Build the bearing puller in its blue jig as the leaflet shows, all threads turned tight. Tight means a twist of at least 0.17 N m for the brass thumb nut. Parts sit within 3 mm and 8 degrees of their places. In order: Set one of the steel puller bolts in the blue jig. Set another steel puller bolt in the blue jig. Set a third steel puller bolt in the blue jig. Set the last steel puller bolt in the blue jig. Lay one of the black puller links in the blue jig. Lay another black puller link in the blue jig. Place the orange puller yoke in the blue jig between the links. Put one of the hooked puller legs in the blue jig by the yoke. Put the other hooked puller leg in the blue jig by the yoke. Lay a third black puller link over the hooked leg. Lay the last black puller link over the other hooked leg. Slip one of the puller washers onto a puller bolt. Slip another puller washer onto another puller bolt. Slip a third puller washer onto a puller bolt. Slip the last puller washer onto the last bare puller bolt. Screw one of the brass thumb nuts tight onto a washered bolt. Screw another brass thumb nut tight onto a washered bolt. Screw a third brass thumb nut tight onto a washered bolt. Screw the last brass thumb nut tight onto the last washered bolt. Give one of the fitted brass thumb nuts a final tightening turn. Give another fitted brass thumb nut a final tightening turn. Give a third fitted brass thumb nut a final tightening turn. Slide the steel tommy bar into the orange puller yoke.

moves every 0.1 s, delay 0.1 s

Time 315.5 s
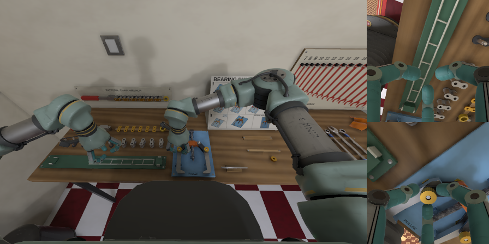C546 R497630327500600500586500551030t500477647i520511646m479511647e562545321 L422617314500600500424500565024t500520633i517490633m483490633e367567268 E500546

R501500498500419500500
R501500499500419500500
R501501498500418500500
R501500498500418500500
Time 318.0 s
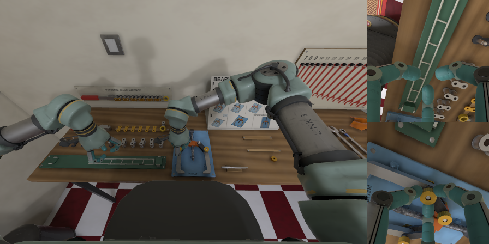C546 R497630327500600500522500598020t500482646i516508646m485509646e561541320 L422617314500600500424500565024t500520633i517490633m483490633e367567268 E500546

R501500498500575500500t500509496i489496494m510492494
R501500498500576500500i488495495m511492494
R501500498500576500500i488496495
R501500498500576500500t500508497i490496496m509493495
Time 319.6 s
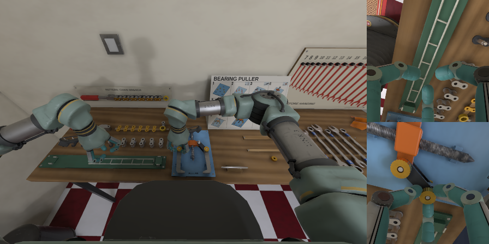C546 R497629327500600500467500405020t500482647i516508646m485509646e567562320 L422617314500600500424500565024t500520633i517490633m483490633e367567268 E500546

R501500497500572500500t500510495m509490494
R501500497500553500500
R501500498500531500500m509488494
Ri488501496m508486494
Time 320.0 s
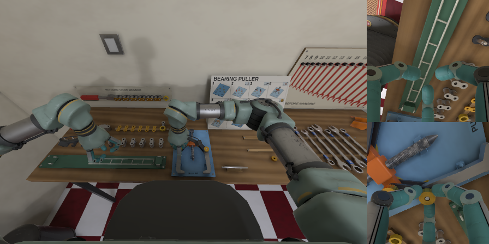C546 R497629327500600500411500454019t500482646i516506645m486512646e567569319 L422616314500600500424500565024t500520633i517490633m483490633e367567268 E500546

Rm508485494
hold
hold
R501500498500511500500
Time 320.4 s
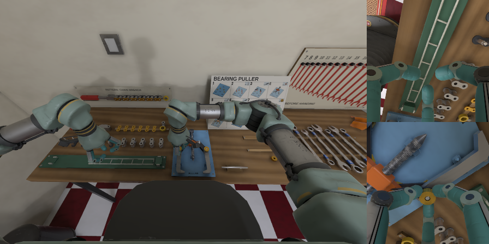C546 R497629327500600500407500464019t500482646i515507646m485510646e567570319 L422617314500600500424500565024t500520633i517490633m483490633e367567268 E500546

R502500499500522500500
R502500499500532500500i488501495m509486493
R502500498500534500500
R502500498500526500500
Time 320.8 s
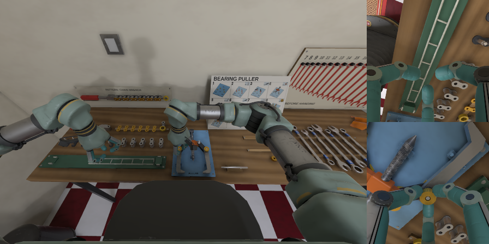C546 R497629327500600500401500485019t500483646i516508646m485510646e567571319 L422617314500600500424500565024t500520633i517490633m483490633e367567268 E500546

hold
hold
R501500499i488502496m509485493
hold
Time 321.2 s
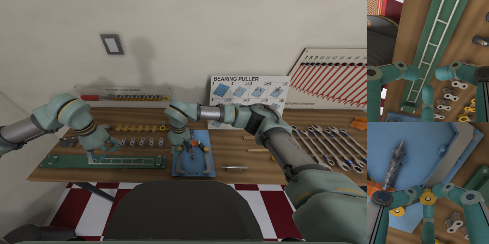C546 R497629327500600500400500502019t500483646i516507645m484511647e567573318 L422617314500600500424500565024t500520633i517490633m483490633e367567268 E500546

hold
R501500499500499500500t500506498i491502497m507489495
R501500499500495500500t500502499i497501499m502496498
R501500499501476500500t500499500i501500500m500501500
R501500499501456500500t500498500i502501500m498501500
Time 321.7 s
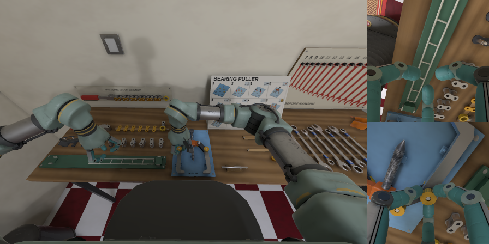C546 R497629327500600500400500500021t500483646i516508646m483511647e567573318 L422617314500600500424500565024t500520633i517490633m483490633e367567268 E500546

R501500498500439500500t500496500i502502500m498502500e498485503
R501500498500431500500t500497500m498501500
R501500498500428500500i501501500
R501500498500427500500t500499500m499500500
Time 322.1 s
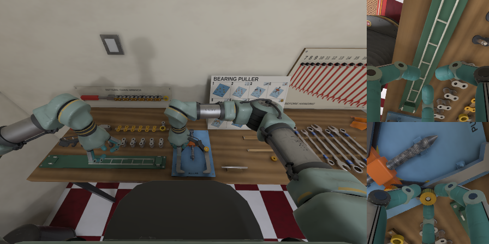C546 R497629327500600500419500441027t500479646i518509646m481512647e567569319 L422617314500600500424500565024t500520633i517490633m483490633e367567268 E500546

R501500498500427500500t500499501i501501501m499500500
R500500498500427500500t500498501i501502501
R500500498500427500500
R501500498500430500500t500499500i501501500
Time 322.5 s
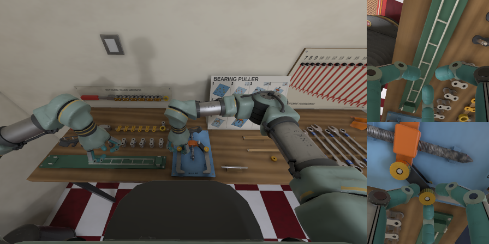C546 R497629327500600500484500401029t500477647i519511647m480512647e567562320 L422617314500600500424500565024t500520633i517490633m483490633e367567268 E500546

R501500499500448500500
hold
Rm499499500
R501500498500496500500
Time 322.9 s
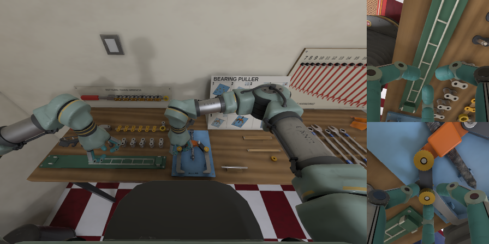C546 R497629327500600500537500407030t500477647i520511647m480512647e566556321 L422617314500600500424500565024t500520633i517490633m483490633e367567268 E500546

hold
hold
R501500498500501500500t500505500i496498500m504498500
R501500498500503500500m505497500
R501500499500505500500t500505500i496498500
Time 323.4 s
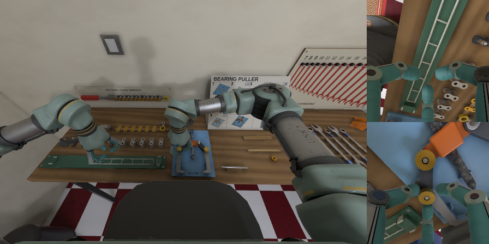C546 R497629327500600500539500408029t500477647i520511647m480511647e566556321 L422617314500600500424500565024t500520633i517490633m483490633e367567268 E500546

R501501499500508500500t500501500i496498500m505497500
R501501498500520500500i496498500m501500499
R501501498500533500500t500500499i496498500
R501501498500543500500t500504499i497499499m505497498
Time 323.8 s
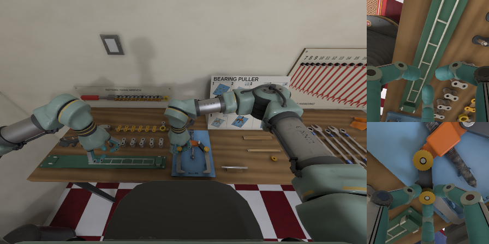C546 R497629327500600500531500405022t500480647i516509647m484510648e566556321 L422617314500600500424500565024t500520633i517490633m483490633e367567268 E500546

R501501498500546500500t500508497i493497496m509493496
R501500499501535500500t500509496i491497495m511492495
Rt500508497m509490495
R501500499t500508497i490498496m508488495
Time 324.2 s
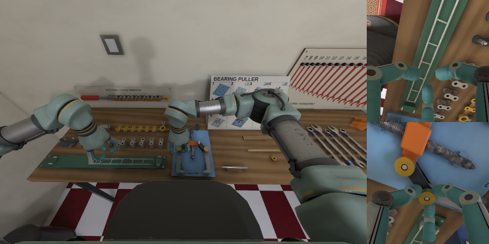C546 R497629327500600500487500401020t500482647i515507646m486512647e566560320 L422617314500600500424500565024t500520633i517490633m483490633e367567268 E500546

R501500499500503500500t500509497i488498495m508486494
Rt500510496i487497494m509485493
Ri486497494m510484493
R501500499500502500500i486498494m509484493
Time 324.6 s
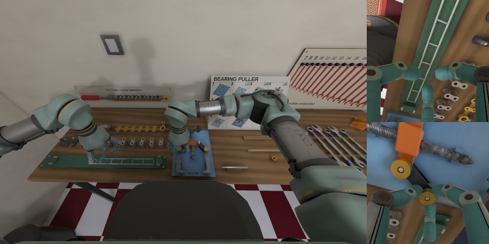C546 R497629327500600500479500402019t500482647i515507646m486512647e567561320 L422617314500600500424500565024t500520633i517490633m483490633e367567268 E500546

R501500499500511500500m509483493
R501500499500522500500t500510495
R501500499500530500500
R501500499500533500500i485499493
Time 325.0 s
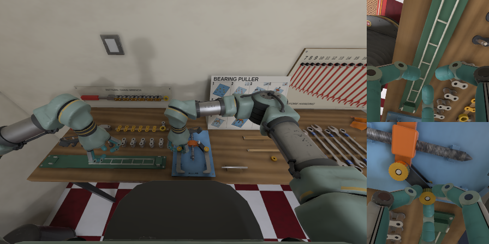C546 R497629327500600500467500406019t500482646i515507646m485510647e567561320 L422617314500600500424500565024t500520633i517490633m483490633e367567268 E500546

R501500498500525500500
hold
Ri485502494m510484492
hold
